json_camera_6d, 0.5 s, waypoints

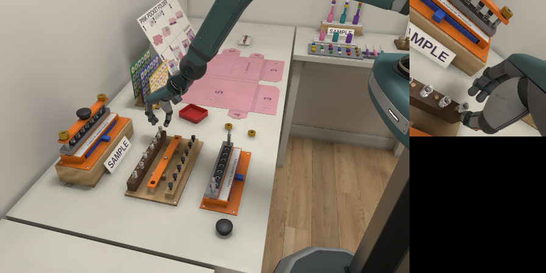R -141 -47 1069, 0 80 60, -91 -25 34, 25, tips 15 28 124, 24 67 125, 6 68 125. Base. Camera 1486, 0 -80 -60
{"arm": {"position": [-0.141, -0.047, 1.069], "rotation": [-0.420, 0.545, -0.725, -0.907, -0.254, 0.335], "gripper": 0.025, "thumb": [0.015, 0.028, 0.124], "index": [0.024, 0.067, 0.125], "middle": [0.006, 0.068, 0.125]}, "base": [0.000, 0.000, 0.000]}

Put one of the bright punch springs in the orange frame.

{"arm": {"position": [-0.141, -0.032, 1.078], "rotation": [-0.420, 0.546, -0.725, -0.907, -0.254, 0.335], "gripper": 0.012, "thumb": [0.015, 0.031, 0.124], "index": [0.024, 0.057, 0.125], "middle": [0.006, 0.059, 0.125]}, "base": [0.000, 0.000, 0.000]}
